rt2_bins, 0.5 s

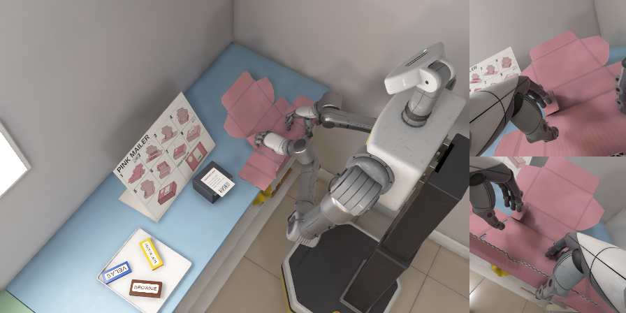R 459 -214 804, -10 16 -98, 99 5 -9, 77, tips 12 10 136, 24 96 137, 8 110 134, -11 103 131. L 521 -63 828, 34 -15 -93, -94 -16 -32, 50, tips 13 -18 134, 25 -84 135, 7 -84 135, -11 -84 131. Base. Camera -19 916 2527, 31 -43 -85, -80 -60 1

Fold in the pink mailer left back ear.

0 128 128 128 128 128 128 51 128 119 127 128 131 127 128 128 128 128 125 128 128 153 157 127 163 117 133 128 128 128 127 128 128 128 128 128 128 128 128 128 128 128
